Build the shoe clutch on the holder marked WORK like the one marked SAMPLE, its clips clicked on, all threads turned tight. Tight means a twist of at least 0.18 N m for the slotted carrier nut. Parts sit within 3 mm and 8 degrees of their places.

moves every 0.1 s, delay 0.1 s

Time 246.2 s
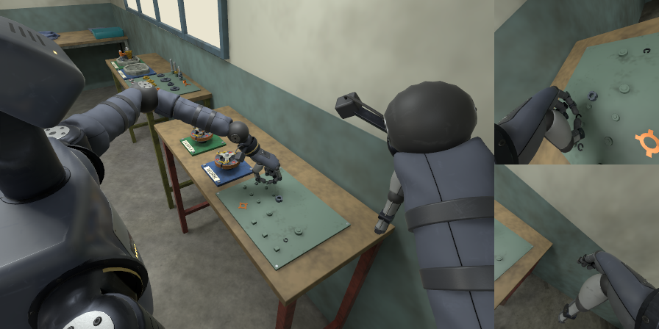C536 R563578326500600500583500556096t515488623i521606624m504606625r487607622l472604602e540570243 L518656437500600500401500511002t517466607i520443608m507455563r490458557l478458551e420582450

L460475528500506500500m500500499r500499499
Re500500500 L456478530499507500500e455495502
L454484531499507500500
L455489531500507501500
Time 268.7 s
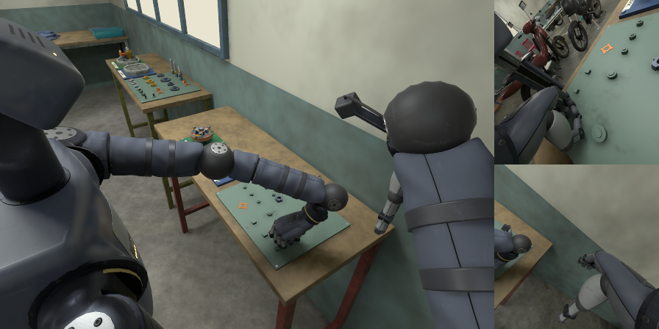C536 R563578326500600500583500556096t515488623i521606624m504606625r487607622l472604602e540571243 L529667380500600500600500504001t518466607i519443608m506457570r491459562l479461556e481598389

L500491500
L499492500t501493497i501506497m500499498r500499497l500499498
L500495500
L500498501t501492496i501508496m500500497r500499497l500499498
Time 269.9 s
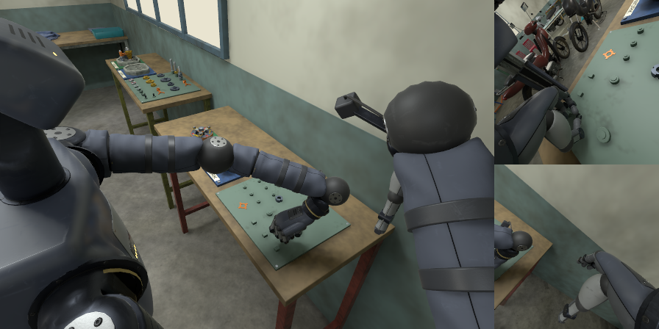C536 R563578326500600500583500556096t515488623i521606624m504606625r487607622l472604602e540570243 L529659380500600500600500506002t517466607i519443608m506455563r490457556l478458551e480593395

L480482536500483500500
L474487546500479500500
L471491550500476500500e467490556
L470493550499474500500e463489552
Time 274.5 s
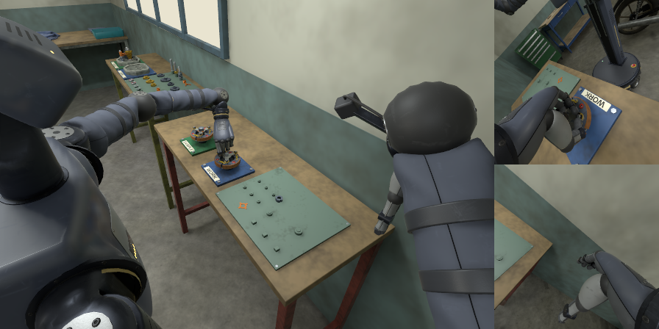C536 R562578326500600500583500556096t515488623i521606624m504606625r487607622l472604602e540570243 L474651475500600500486500599002t519466606i519444607m506455563r490457556l478458551e417590450

hold
hold
L499511500
L499508500
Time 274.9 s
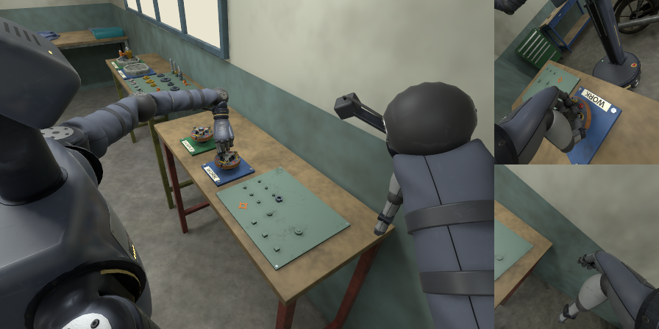C536 R562578326500600500583500556096t515488623i521606624m504606625r487607622l472604602e540570243 L474652475501600500486500599002t519466606i519443607m506455563r490457556l478458551e417590450

L499505500
L499503500
L499501500
L499500499
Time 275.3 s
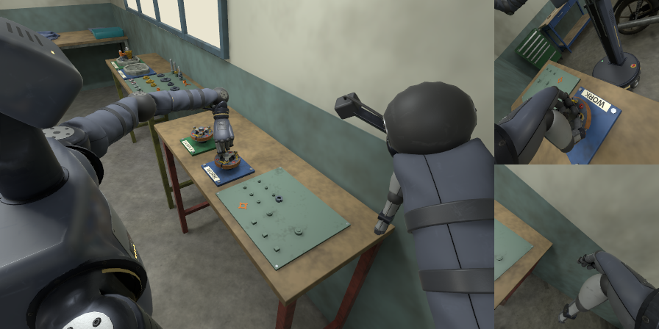C536 R563578326500600500583500556096t515488623i521606624m504606625r487607622l472604602e540570243 L474651475500600500486500599002t519466606i518443608m506455563r490457556l478458551e416590450

L499498499t502480488i504518487
L499497499
hold
hold
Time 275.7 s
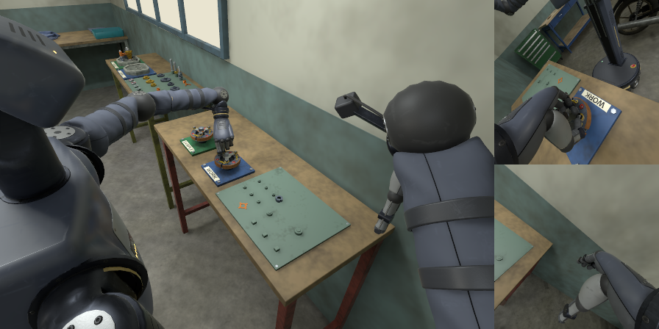C536 R563578326500600499583501556096t515488623i521606624m504606625r487607622l472604602e540570243 L473651475500600500486500599002t518466607i519444608m506455563r490457556l478458551e415589451

hold
L500498500t502482489i503515489m500500499
L500496500t502485491i503513491
L500495500t501486492i502512492
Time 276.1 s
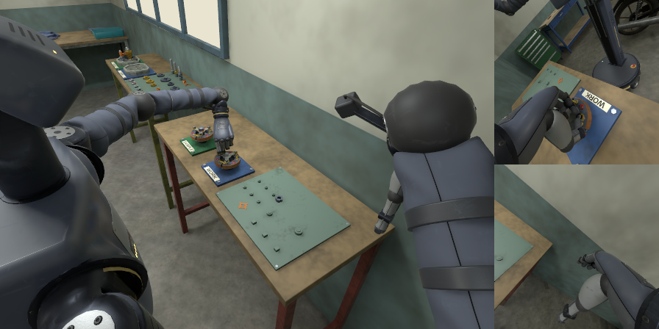C536 R563578326500600500583500556096t515488623i521606624m504606625r487607622l472604602e540570243 L474650475500600500486500599002t518466607i519444608m506455563r490457556l478458551e416589451

L499495500t501488493i502511493
Li502510494
L500498500t501489494
Li499509494
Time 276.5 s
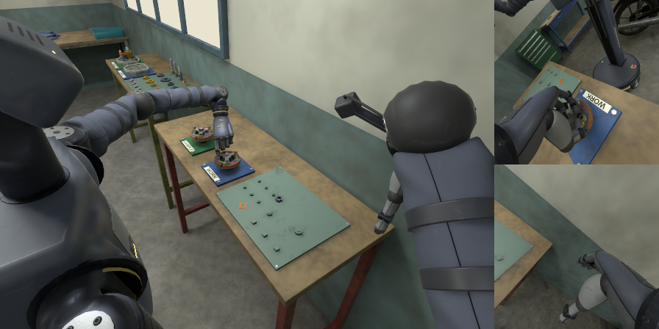C536 R563578326500600500583500556096t515488623i521606624m504606625r487607622l472604602e540570243 L473648475500600500486500599002t518466607i521444609m506455562r490457556l478458551e415589451

Lt501490494
L500500499
Lt502490495i501508495
hold
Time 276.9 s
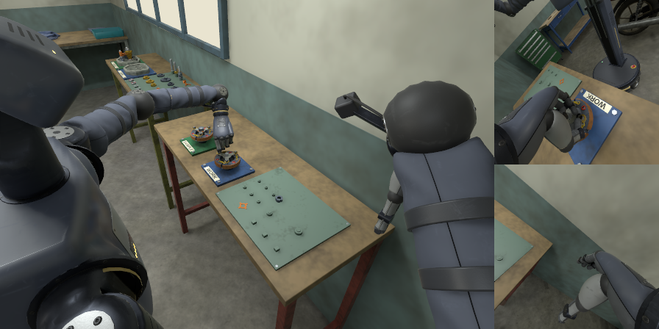C536 R563578326500600500583500556096t515488623i521606624m504606625r487607622l472604602e540570243 L473648474500600500486500599002t518466607i518444608m506455562r490457556l478458551e415588451

hold
hold
L500501500
L501501500
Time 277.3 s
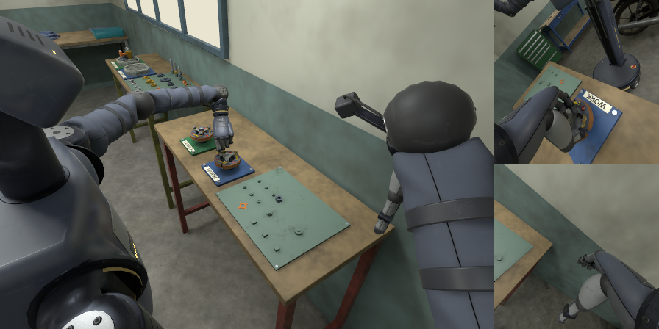C536 R563578326500600500583500556096t515488623i521606624m504606625r487607622l472604602e540570243 L473648474500600500486500599002t519466607i518444608m506455562r490457556l478458551e415589451

L501502500
L500503500e501497500
L500503500
L500502500
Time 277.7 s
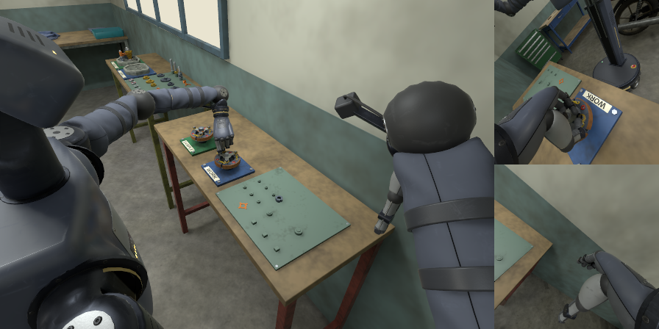C536 R563578326500600500583500556096t515488623i521606624m504606625r487607622l472604602e540570243 L474649475500600500486500599002t519466607i518444608m506455562r490457556l478458551e416588451

L500503499
L500504500
L500505499
L500504499
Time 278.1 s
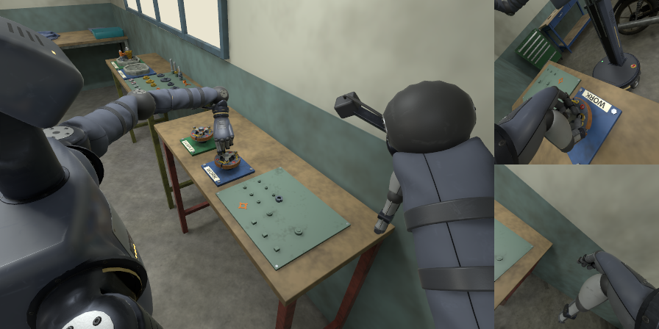C536 R563578326500600500583500556096t515488623i521606624m504606625r487607622l472604602e540570243 L474651475500600500486500599002t519466607i519444608m506455562r490457556l478458551e416588451

hold
hold
L500503499t501486492i502511493m500501501
L500505499t502480488i504517489
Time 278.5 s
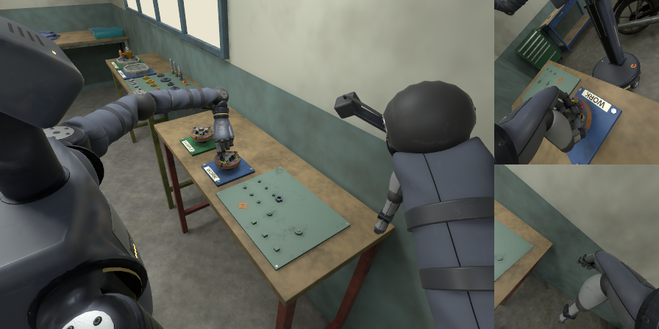C536 R563578326500600500583500556096t515488623i521606624m504606625r487607622l472604602e540570243 L474651475500600500486500599002t519466607i519444608m506455562r490457556l478458551e416589451

L499506499t502479487i504517488m500500501
L499508499
L500510499
L500511499
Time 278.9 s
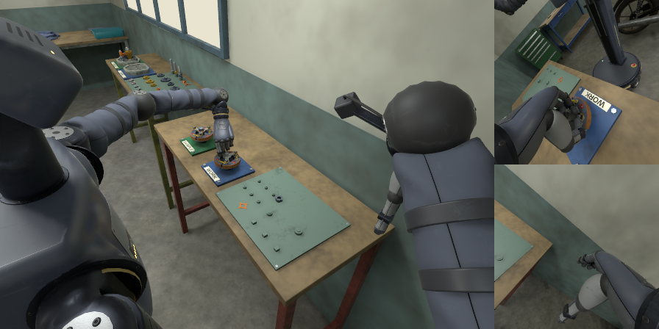C536 R562577326500600500583500556096t515488623i521606624m504606625r487607622l472604602e540570243 L474651475500600500486500599002t519466606i519444608m506455563r490457556l478458551e416589450

L499513499
L499515499
L499517499
L499517499t501480489m500500499
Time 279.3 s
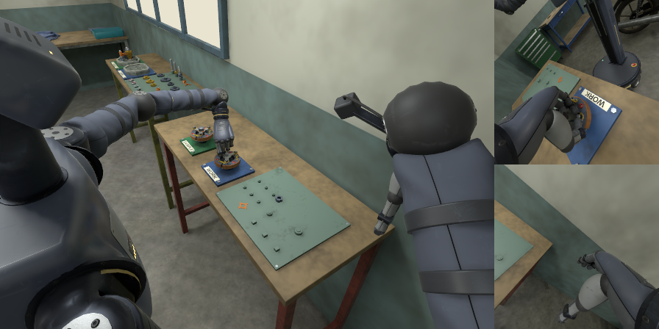C536 R562577326500600500583500556096t515488623i521606624m504606625r487607622l472604602e540570243 L474652475501600500485500599002t519466605i519443607m506455563r490457556l478458551e417590450

L499517499
L499516499
L499512499
L499507499
L499504499
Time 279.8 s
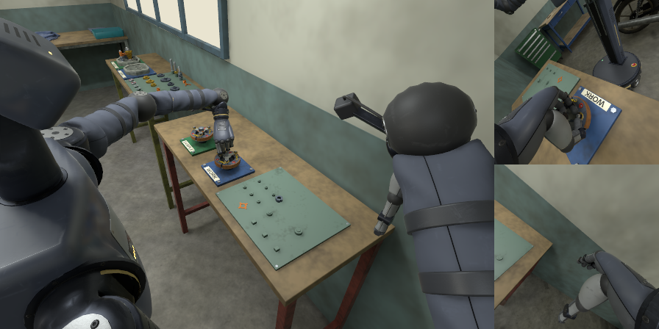C536 R562578326500600500583500556096t515488623i521606624m504606625r487607622l472604602e540570243 L474652475501600500486500599002t519466605i519443607m506455562r490457556l478458551e417590450

L499502499
L499500499
L500498499
L500497499
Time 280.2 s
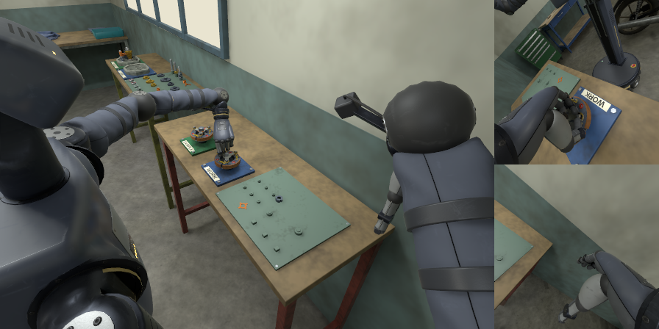C536 R563578326500600500583500556096t515488623i521606624m504606625r487607622l472604602e540570243 L474651475500600500486500599002t518466606i519444608m506455562r490457556l478458551e416589451

L500496499
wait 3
L500498499t501489494i502510494
L500499499t500500499i500501500
Lt500502500i500498500
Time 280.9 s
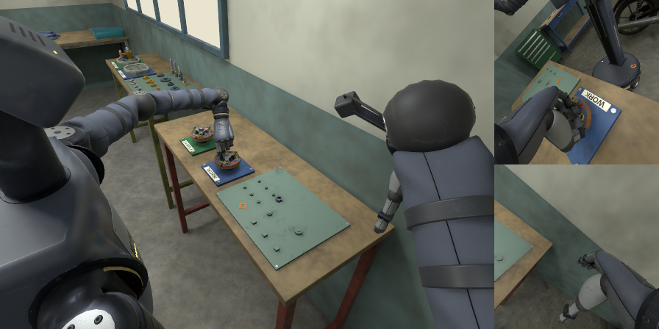C536 R563577326500600499583500556096t515488623i521606624m504606625r487607622l472604602e540570243 L474651475500600500486500599001t518466607i518444609m506455562r490457556l478458551e416589451

Lt500503500i500497500
Lt500504500i499495500
Lt500506500i499492500m500501503r500501502l500501501
L499499500t499503499i499494499m500501506r500503503l500501504
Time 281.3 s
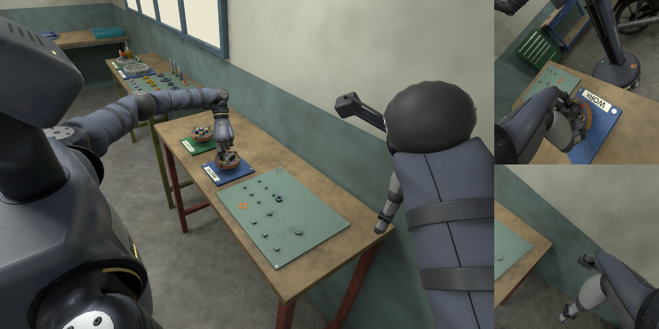C536 R563578326500600500583500556096t515488623i521606624m504606625r487607622l472604602e540570243 L474651474500600500486500599007t518469607i518440609m506455562r490457556l478459551e416589451

L499495499m500500507r500502506l500501503
L501485497500499500500t499507500i499491499m500500506r500501504l501501506
L504478492500498500500t498511501i499488500m500500506r500500503
L510483476500495500500i499490500r500500502e485489503
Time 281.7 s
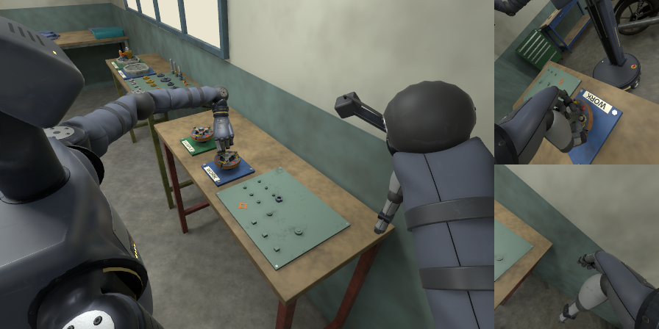C536 R563578326500600500583500556096t515488623i521606624m504606625r487607622l472604602e540570243 L474648474500600500485500599013t517473606i517434608m506456569r490460561l478460555e415588451

L516492460500491500500t499505500r500500502l500500502
L520500451500488500500m500500501r500500502
L522505447500486500500r500500502
L523511446499485500500r500500502
